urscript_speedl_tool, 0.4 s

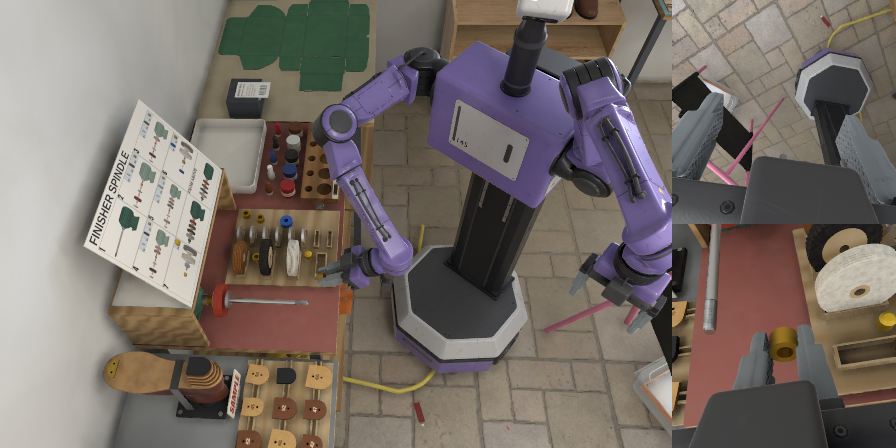R -74 1236 703, -84 54 5, 6 0 100, 23. L 420 854 422, 0 100 0, -73 0 69, 94. Camera 1347, -3 82 57, 100 4 0

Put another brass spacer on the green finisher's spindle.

speedl(in_tool([-0.024, -0.122, 0.012, -0.01, 0.53, 0.00]), a=5) # right
rq_move(227) # right
speedl(in_tool([0.000, 0.000, 0.000, 0.00, 0.00, 0.00]), a=5) # left
rq_move(0) # left
